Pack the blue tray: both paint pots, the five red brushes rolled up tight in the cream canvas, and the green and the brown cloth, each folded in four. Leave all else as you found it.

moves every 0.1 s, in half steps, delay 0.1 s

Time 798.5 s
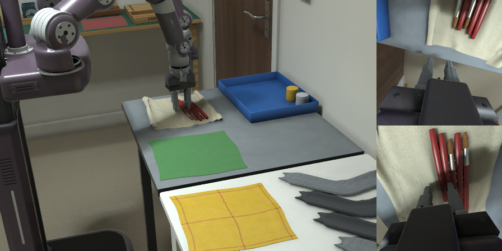C525 R486686676500600502593499536034e461566654 L487676722501600498407500464026e450560712

R497502498
R497500498
R492500497
R491500496
R491500496
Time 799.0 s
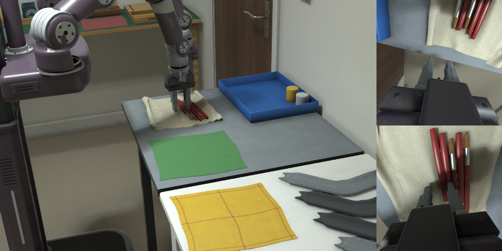C525 R485686676500600502593499536034e460566654 L488676722501600498407500464026e450560712

R491500496
R489500495
R492502495
R492502495
R492500495
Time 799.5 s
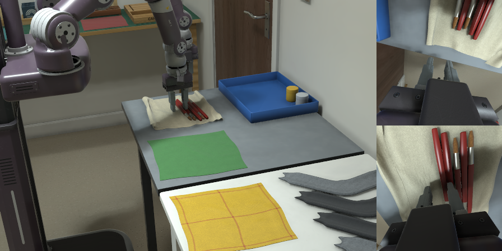C525 R483686675501600502593499536034e460565654 L487676722501600498407500464026e450560712

R489500495
R491500496
R492500495
hold
R497498498
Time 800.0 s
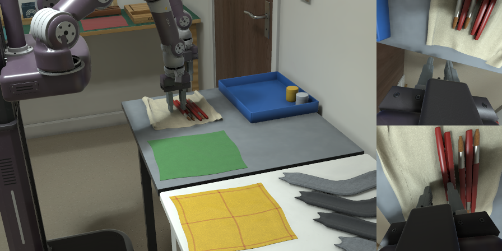C525 R481686674500600502593499536034e459565654 L487676722501600498407500464026e450560712

hold
hold
hold
hold
R498496499
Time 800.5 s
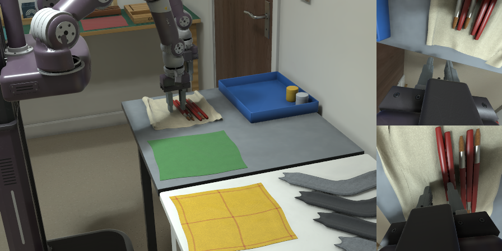C525 R481686674500600502593499536034e459564654 L487676722501600498407500464026e450560712

R500494500
R504492501
R506492502499500502500
R509494504
R514498504
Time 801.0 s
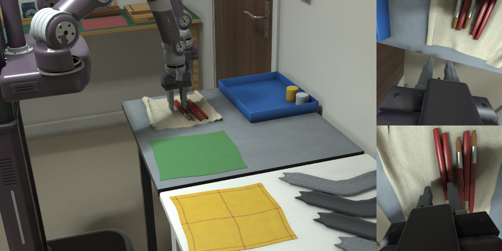C525 R483685675499600502593500536034e459564654 L487676722501600498407500464026e450560712

R514500504
R511500502
R504502501
hold
R498500499
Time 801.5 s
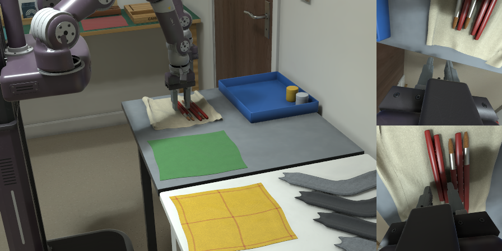C525 R485685676499600501593500536034e460566653 L487676722501600498407500464026e450560712

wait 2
R498500499
R498502499
R498504499
hold
R498502499
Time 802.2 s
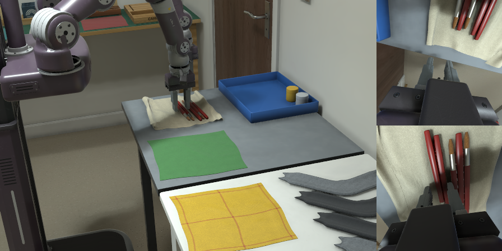C525 R485686676499600501593500536034e461567654 L487676722501600498407500464026e450560712

R498504499
R498504499
R499504497
R499504497
R498504499
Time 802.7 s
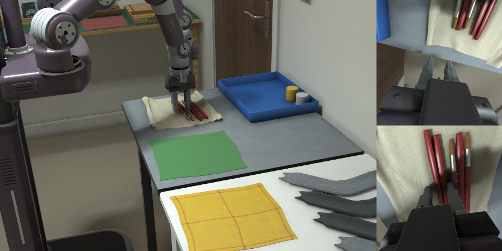C525 R485688676499600501593500536034e461568654 L487676722501600498407500464026e450560712

hold
hold
hold
hold
R499498497500500500496
R501498498
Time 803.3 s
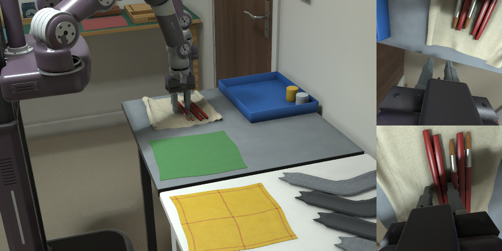C525 R485688676499600501593500536034e461568654 L487676722501600498407500464026e450560712

R503498499500500500496
hold
R500500500501500498494
hold
hold
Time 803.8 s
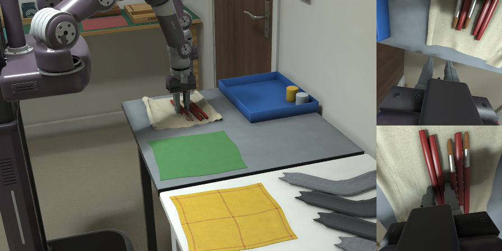C525 R486688676499600502593500536023e461568654 L487676722501600498407500464026e450560712

hold
R500498500500500500495
hold
hold
hold
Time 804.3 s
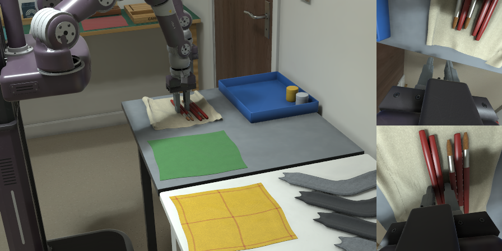C525 R486688677499600502593500536023e461568654 L487676722501600498407500464026e450560712

R498498496500500500504
hold
hold
hold
hold
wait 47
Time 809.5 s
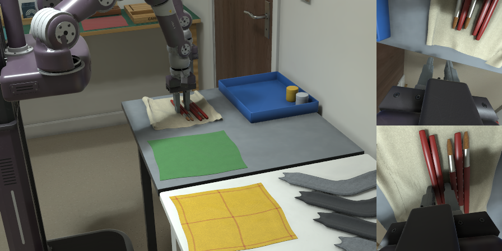C525 R486688676499600502593500536023e461568654 L487676722501600498407500464026e450560712

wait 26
R498496499
R498494499
R498488499
R498482499500498500500
R498478499
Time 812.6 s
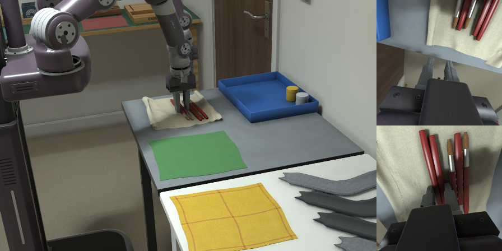C525 R486686677499600502593500536023e461567654 L487676722501600498407500464026e450560712

R501480498
R508486498
R516492501
R519496503
R522498503
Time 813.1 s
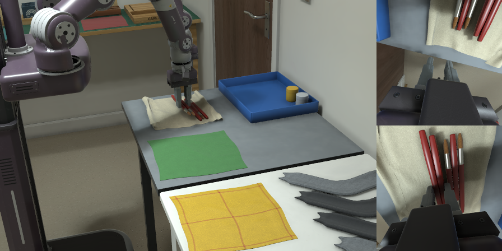C525 R488683677499600501593500536023e461566653 L487676722501600498407500464026e450560712

R524498504
R522498503
R522498503
R521498504
R517502504
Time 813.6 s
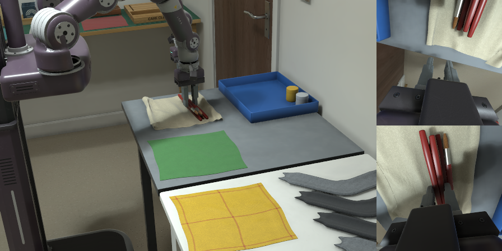C525 R495683678499600501593500536023e464569652 L487676722501600498407500464026e450560712

R511504502
R503506499
R499506497
hold
hold
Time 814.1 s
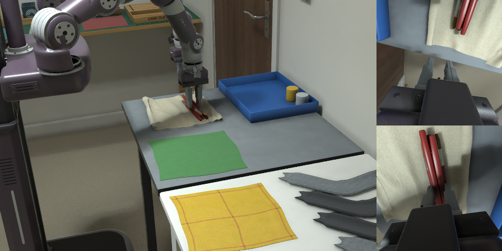C525 R497685678499600501593500536023e464571652 L487676722501600498407500464026e450560712

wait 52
R498500499
hold
hold
hold
R498500499500500500510
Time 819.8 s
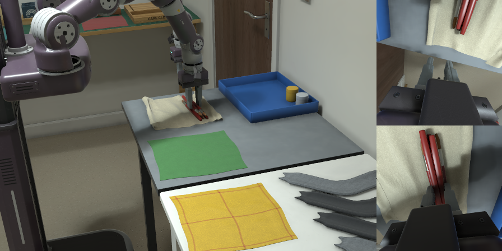C525 R497685679499600502593500536023e464571652 L487676722501600498407500464026e450560712

R498500499500500500503
R498500499500500500508
hold
hold
hold
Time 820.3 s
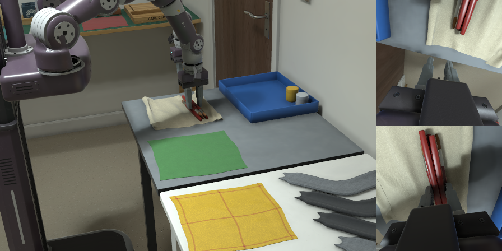C525 R497685679499600502593500536031e464571652 L487676722501600498407500464026e450560712

R499496497500500500509
hold
R498498499500500500506
hold
hold
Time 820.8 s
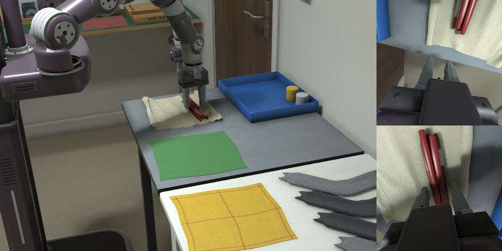C525 R497685679499600501593500536046e464571652 L487676722501600498407500464026e450560712

hold
hold
R498502499
R498504499
R497506501
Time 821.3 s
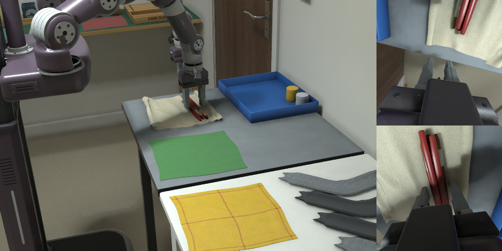C525 R497686679499600501593500536046e464572652 L487676722501600498407500464026e450560712

R497508501
R497508501
R497506501501502498500
hold
hold
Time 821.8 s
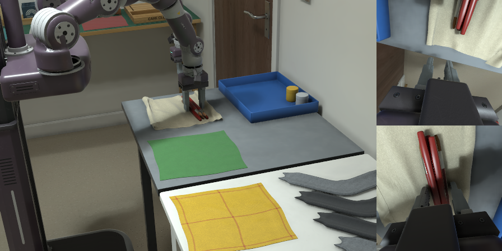C525 R496688679500600502593500536046e464573653 L487676722501600498407500464026e450560712

hold
hold
hold
hold
R498498499500500500496
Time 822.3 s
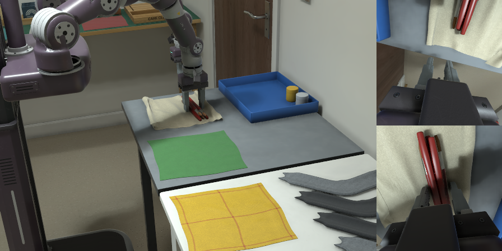C525 R496688679500600502593500536046e464573653 L487676722501600498407500464026e450560712

hold
hold
R499498497502500501496
hold
hold
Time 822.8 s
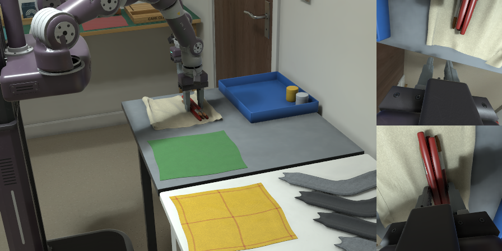C525 R496688679499600502594500535038e465573652 L487676722501600498407500464026e450560712

hold
R498498499500500500496
hold
R498498499500500500496
hold
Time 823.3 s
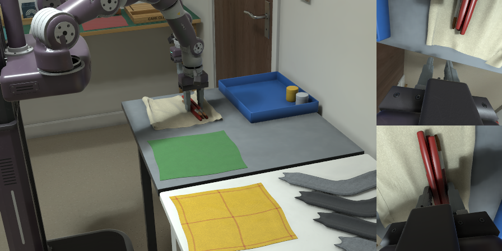C525 R496688679499600502593500535036e465573652 L487676722501600498407500464026e450560712

R498498499500500500496
hold
hold
hold
R498498499501500498505
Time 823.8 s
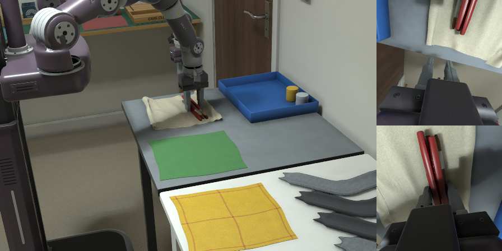C525 R496688679499600502594501535036e465574652 L487676722501600498407500464026e450560712

hold
hold
hold
hold
hold
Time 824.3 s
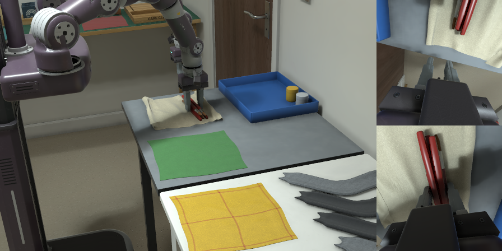C525 R496688679499600502594500535035e465573652 L487676722501600498407500464026e450560712

hold
hold
hold
hold
hold
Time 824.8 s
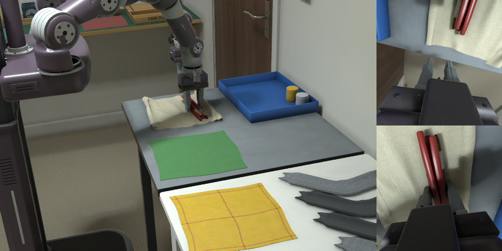C525 R496688679499600502594500535035e465573652 L487676722501600498407500464026e450560712

hold
hold
hold
hold
hold
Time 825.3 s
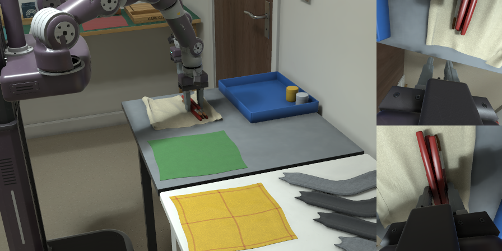C525 R496688679499600502594500535035e465573652 L487676722501600498407500464026e450560712

hold
hold
hold
hold
hold
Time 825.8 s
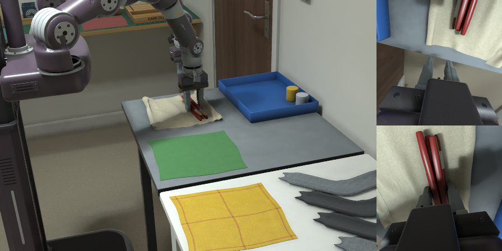C525 R496688679499600502593500535035e465573652 L487676722501600498407500464026e450560712

hold
hold
hold
hold
hold
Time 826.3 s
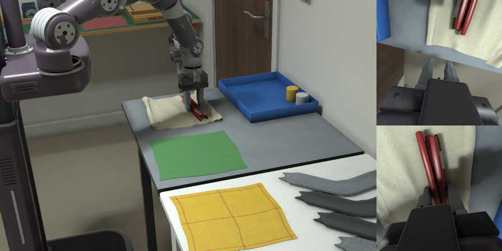C525 R496688679499600502594500535035e465573652 L487676722501600498407500464026e450560712

hold
hold
hold
hold
hold
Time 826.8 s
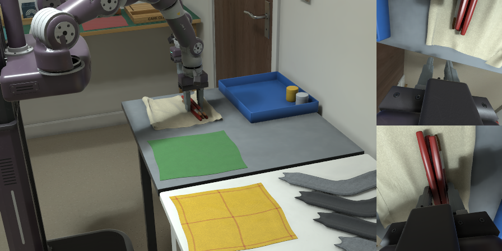C525 R496688679499600502594500535035e465573652 L487676722501600498407500464026e450560712

hold
hold
hold
hold
hold
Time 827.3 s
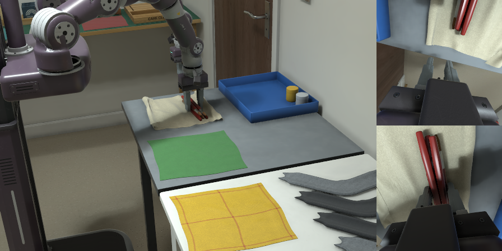C525 R496688679499600502594500535035e465573652 L487676722501600498407500464026e450560712

hold
hold
hold
hold
hold
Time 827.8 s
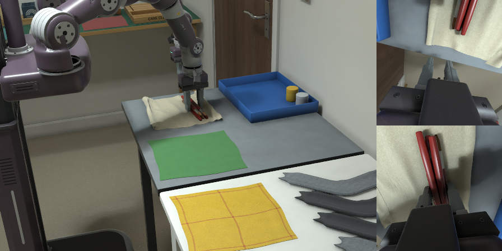C525 R496688679499600502594500535035e465573652 L487676722501600498407500464026e450560712

hold
hold
hold
hold
hold
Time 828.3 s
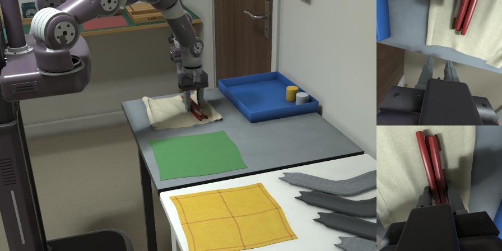C525 R496688679499600502594500535035e465573652 L487676722501600498407500464026e450560712

hold
hold
hold
hold
hold
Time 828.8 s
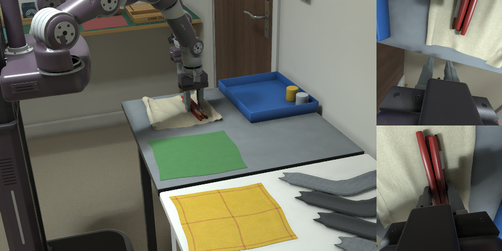C525 R496688679499600502594500535035e465573652 L487676722501600498407500464026e450560712

hold
hold
hold
hold
hold
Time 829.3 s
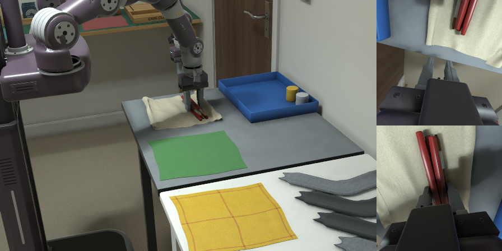C525 R496688679499600502594500535035e465573652 L487676722501600498407500464026e450560712

hold
hold
hold
hold
hold
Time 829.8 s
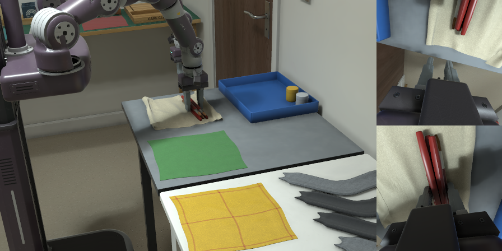C525 R496688679499600502594500535035e465573652 L487676722501600498407500464026e450560712

hold
hold
hold
hold
hold
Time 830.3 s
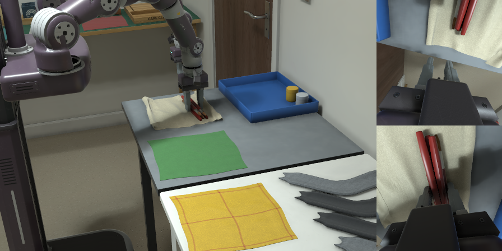C525 R496688679499600502594500535035e465573652 L487676722501600498407500464026e450560712

hold
hold
hold
hold
hold
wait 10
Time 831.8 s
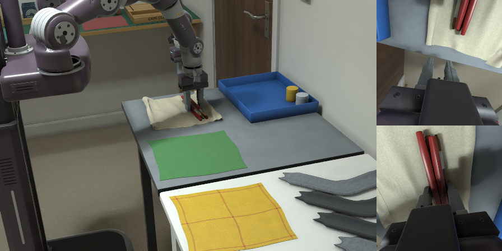C525 R496688679499600502594500535035e465573652 L487676722501600498407500464026e450560712

hold
hold
hold
hold
hold
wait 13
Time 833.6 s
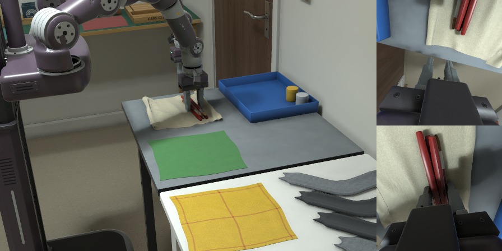C525 R496688679499600502594500535035e465573652 L487676722501600498407500464026e450560712

hold
hold
hold
hold
hold
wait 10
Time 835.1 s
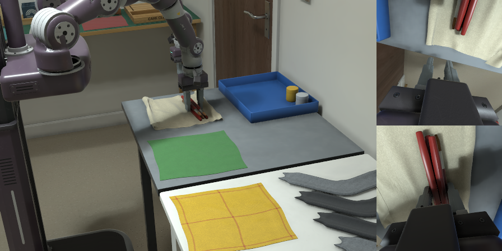C525 R496688679499600502594500535035e465573652 L487676722501600498407500464026e450560712

hold
hold
hold
hold
hold
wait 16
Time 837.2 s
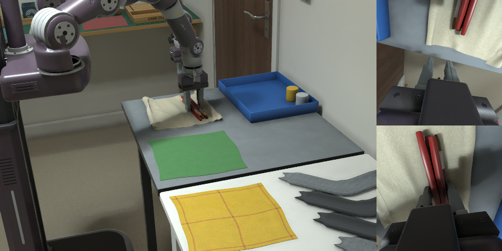C525 R496688679499600502594500535035e465573652 L487676722501600498407500464026e450560712

hold
hold
hold
hold
hold
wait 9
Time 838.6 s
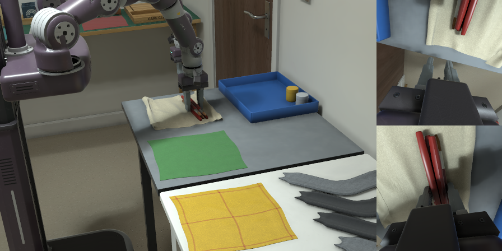C525 R496688679499600502594500535035e465573652 L487676722501600498407500464026e450560712

hold
hold
hold
hold
hold
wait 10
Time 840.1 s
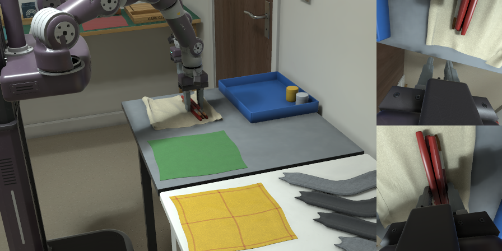C525 R496688679499600502594500535035e465573652 L487676722501600498407500464026e450560712

hold
hold
hold
hold
hold
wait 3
